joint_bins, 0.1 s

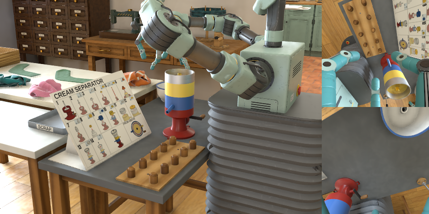R joints 108 40 -100 83 -115 115 -32, 554 -268 200, 0 0 -100, -81 -58 0, 142, tips 0 -108 127, 94 55 130, -93 53 131. L joints 135 49 -94 105 -108 142 18, 371 257 382, 0 0 -100, 98 19 0, 67, tips 0 42 146, 36 -21 146, -36 -21 147. Torso joints 227. Base. Camera -326 1525 675, 45 -84 -32, -88 -47 0

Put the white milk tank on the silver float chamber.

125 129 125 115 128 124 116 255 128 128 128 128 128 128 128 128 128 128 128 128 128 128 128 128 121 128 128 128 128 128 128 128 128 128 128 128 128 128
